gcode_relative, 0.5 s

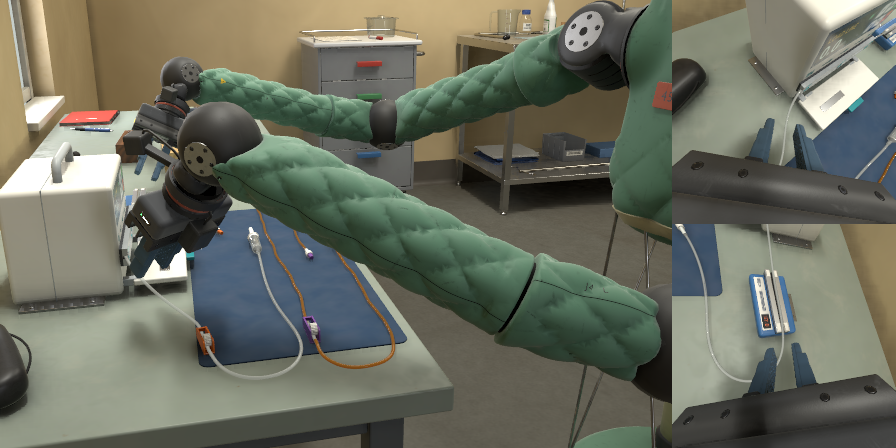R 809 -692 56, 53 35 -77, 85 -28 45, 22. L 955 -180 72, 25 -58 -78, -92 -39 0, 28. Camera 1168 621 387, -48 -81 -32, -86 51 -1

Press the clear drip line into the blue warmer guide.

T1 G91 G1 X22.9 Y75.6 Z20.6
T2 G91 G1 X0.1 Y-0.3 Z-0.3
